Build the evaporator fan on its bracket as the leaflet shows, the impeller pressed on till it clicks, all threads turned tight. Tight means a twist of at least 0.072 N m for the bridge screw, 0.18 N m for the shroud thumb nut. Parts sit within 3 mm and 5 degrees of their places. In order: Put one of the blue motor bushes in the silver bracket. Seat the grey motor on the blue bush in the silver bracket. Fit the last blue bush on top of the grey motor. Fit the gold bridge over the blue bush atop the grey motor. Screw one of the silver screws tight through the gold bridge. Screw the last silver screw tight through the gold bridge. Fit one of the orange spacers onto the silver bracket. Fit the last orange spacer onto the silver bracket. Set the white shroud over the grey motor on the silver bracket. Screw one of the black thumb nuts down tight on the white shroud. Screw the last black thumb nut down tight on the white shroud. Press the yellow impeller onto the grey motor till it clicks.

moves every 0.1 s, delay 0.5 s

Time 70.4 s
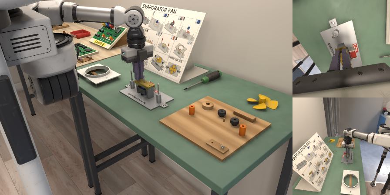C529 R488609480500600500581500558007e398543478

R500500500500546500500e497517505
R500500500500558500500
R500500500500559500500
R500500500500559500500
R500500500500559500500
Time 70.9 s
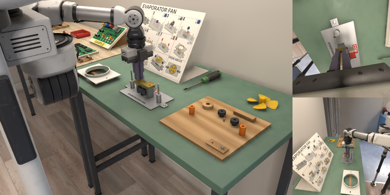C529 R488609480500600500586500550007e398543478

R500500500500559500500e501520505
R500501500500559500500
R500501500500559500500
R500501500500559500500
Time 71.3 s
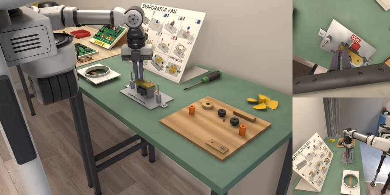C529 R488609480500600500596500471007e398551480

R500501500500559500500
R500501500500559500500
R500501500500560500500
R500501500500560500500e500503500
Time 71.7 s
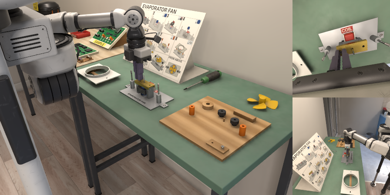C529 R488609480500600500543500410007e398558482

R500501500500559500500e499496499
R500501500500559500500
R500501500500559500500
R500501500500559501500e501502501
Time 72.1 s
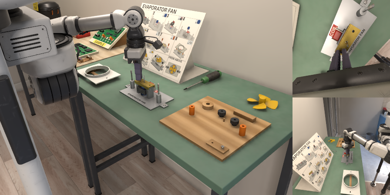C529 R488609480500600500462500408007e398563483

R500501500500559501500e501494500
R500501500500559500500
R500501500500559500500
R500501500500560500510e500504500
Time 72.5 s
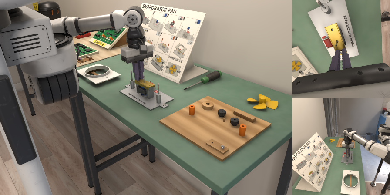C529 R488609480500600500406500466007e398564483

R500501500500560500508
R500501500500555501500
R500500500500536500500
R500499500500515500500
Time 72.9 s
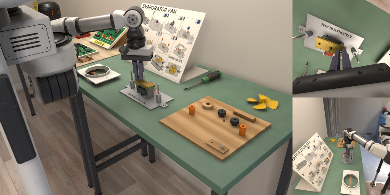C529 R488609480500600500411500546007e398564483

hold
R500500500500496500500
R500501500500476500500
R500500500500455500500
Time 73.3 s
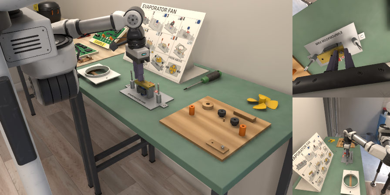C529 R488610480500600500464500593015e399566484

R500500500500444500500
R500500500500441500500
R500500500500441500500
R500500500500441500500
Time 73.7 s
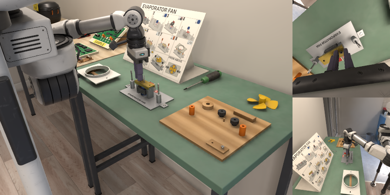C529 R488610480500600500455500589015e399566483

R500500500500441500500
R500500500500441500500
R500500500500441500500
R500500500500441499500
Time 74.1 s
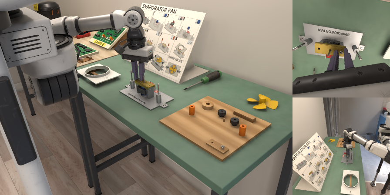C529 R488610480500600500404500529015e398561483

R500499500500441500500
R500500500500441500500
R500500500500441500500
R499500500500440500500
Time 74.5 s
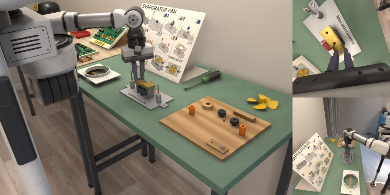C529 R488610480500600500414500449015e398554481

R500500500500441500500
R500500500500441500500e500492498
R500499500501441500500e499496499
R500500500501441499500e500495498
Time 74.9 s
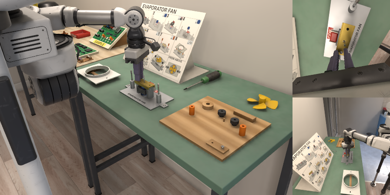C529 R488610480500600500479500402015e398547479

R500500500500441500500e499501500
R500500500500441500500
R500500500500441500500e500500500
R500500500500441500485e499500500
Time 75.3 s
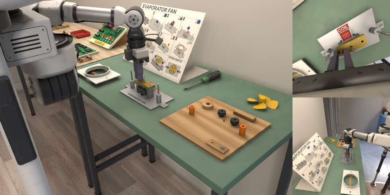C529 R488609480500600500559500419015e398543478

R500500500500440500500e500502501
R500500500500444500500e500505502
R500500500500464500500
R500500500500485500500
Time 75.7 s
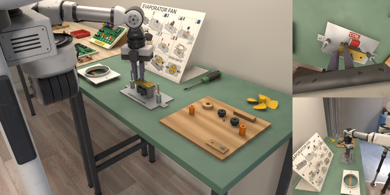C529 R488609480500600500599500489015e398541478

hold
hold
R500500500500501500500
hold
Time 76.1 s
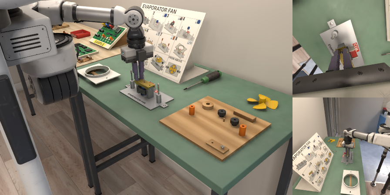C529 R488609480500600500582500557007e398543478

hold
R500500500500523500500
R500500500500546500500e498518505
R500500500500558500500
R500500500500559500500
R500501500500559500500
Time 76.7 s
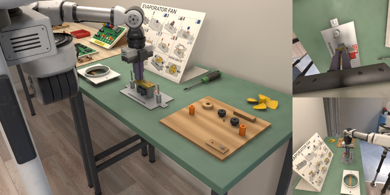C529 R488609480500600500581500559006e398543478

R500501500500559500500
R500501500500559500500e502520505
R500501500500559500500
R500501500500559500500
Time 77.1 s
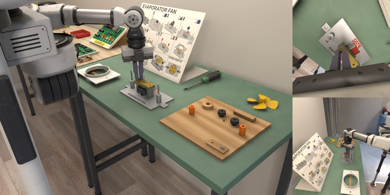C529 R488609480500600500600500502006e397550480

R500501500500559500500
R500501500500560501500
R500501500500560501500
R500501500500559500500e501515502
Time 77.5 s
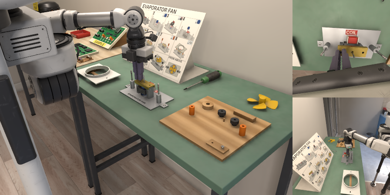C529 R488609480500600500569500427006e397557482

R500501500500559500500e499504500
R500501500500559500500e499496499
R500501500500559500500
R500501500500559500500
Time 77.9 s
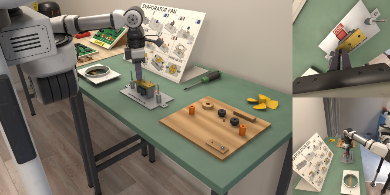C529 R488609480500600500492500400007e398562483

R500501500500559500500e500501500
R500501500500559500500e500494499
R500501500500559500500
R500501500500560501500
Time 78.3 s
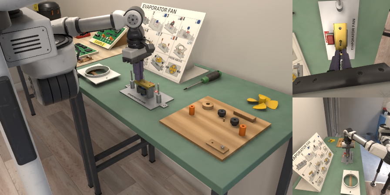C529 R488609480500600500421500439007e398563483

R500501500500560501510e500502501
R500501500500559500508
R500501500500555500500
R500500500500536500500
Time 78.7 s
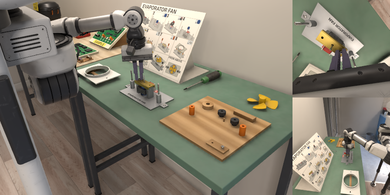C529 R488609480500600500401500517007e398563483

R500499500500515500500
hold
R500500500500496500500
R500500500500477500500
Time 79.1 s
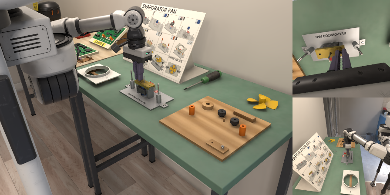C529 R488610480500600500446500584017e399566483

R500500500500456500500
R500500500500443500500
R500500500500441500500
R500500500500441500500
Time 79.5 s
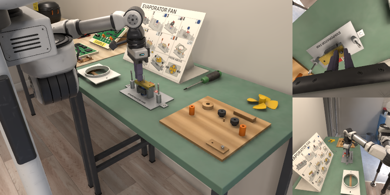C529 R488609480500600500466500594015e399566484

R500500500500441500500
R500500500500441500500
R500500500500441500500
R500500500500440500500
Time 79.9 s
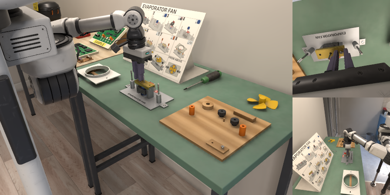C529 R488610480500600500418500557015e398562483

R500500500500440500500
R500500500500441500500
R500500500500441499500
R500500501501441499500
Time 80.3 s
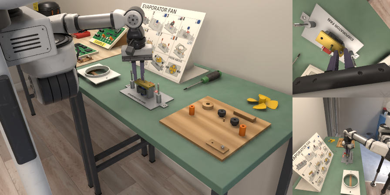C529 R488610480500600500402500478015e398556482

R500500500500441500500e501479494
R500500500500441500500
R500499500500441500500e501490497
R500500500500441500500e500498499
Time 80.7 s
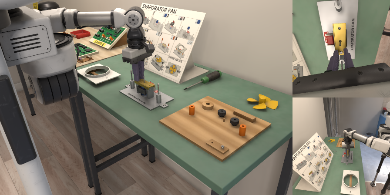C529 R488610480499600500451499413015e397550480

R500500500500441500500e500499500
R500500500500441500500e499503501
R500500500500441500500
R500501500500441500500e500501500
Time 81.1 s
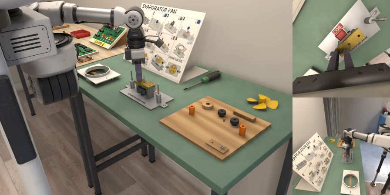C529 R488610480500600500531500405015e398542478

R500500500500441500485e500501500
R500500500500441500500e499501500
R500499500500444500500e499504501
R500500500501463500500
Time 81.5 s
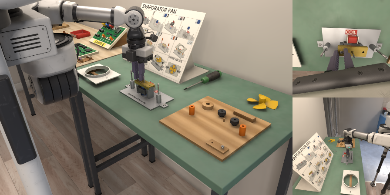C529 R488610480500600500591500459015e398542478

hold
R500500500500498500500
hold
hold
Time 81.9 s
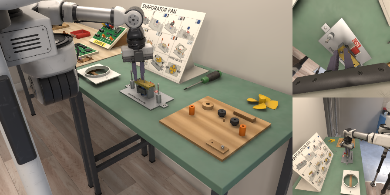C529 R488610480500600499592500539011e398543478

hold
R500500499500523500500
R500500499500546500500e499519506
R500500499500558500500
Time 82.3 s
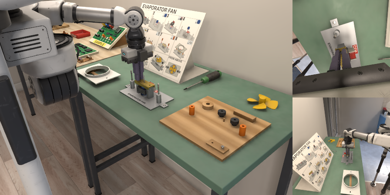C529 R488610480500600500581500559007e398543478

R500500499500559500500
R500500500500560500500
R500500500500560500500
R500500500500559500500
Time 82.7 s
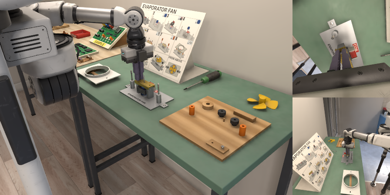C529 R488610480500600500595500532006e398546479

R500500499500559500500e501518504
R500500499500559500500
R500500499500559501500
R500500499500559501500
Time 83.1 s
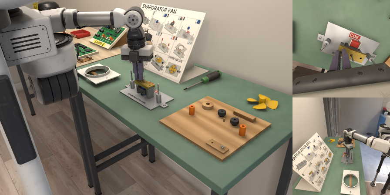C529 R488610480500600500587500451007e397554481

R499500499500559501500
R499500500500560500500e502515502
R499500500500560500500e500504500
R499500500500559500500e500497499
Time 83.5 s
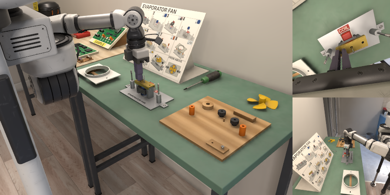C529 R488610480500600500523500403006e398560482

R499500500500559501500
R499500500500559501500
R499500500500559500500e499498499
R499500500500559500500e498491498
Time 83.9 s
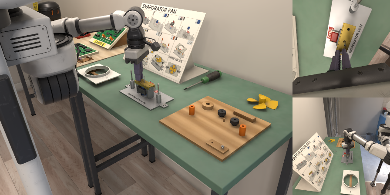C529 R488610480500600500443500418006e398564483

R499500500500559500500
R499500500500559500500
R500500500500559500510e502504501
R500500500500559500508
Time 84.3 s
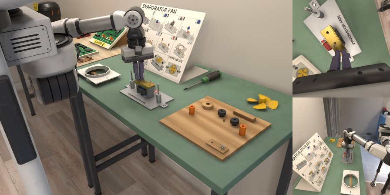C529 R488610480500600500401500486006e398564483

R500500500500556500500
R500500500500536500500
R500500500500515500500
hold
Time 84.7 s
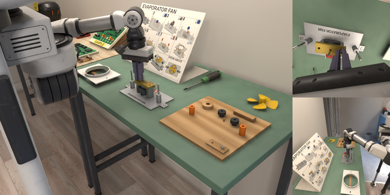C529 R488610480500600500423500564006e398565483

R500500500500496500500
R500500501500476500500
R500500501500455500500
R500500500500444500500
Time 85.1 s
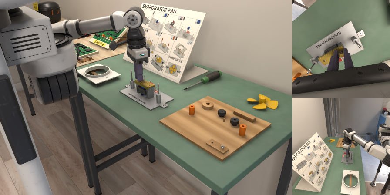C529 R488610480500600500466500594014e399567484

R500500500500441500500
R500500500500441500500
R500500500500441500500
R500500500500441500500
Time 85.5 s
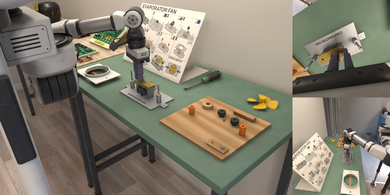C529 R488610480500600500439500579014e398565483

R500500500500441500500e498482496
R500500500500441500500
R500500500500441500500
R500500500500441500500
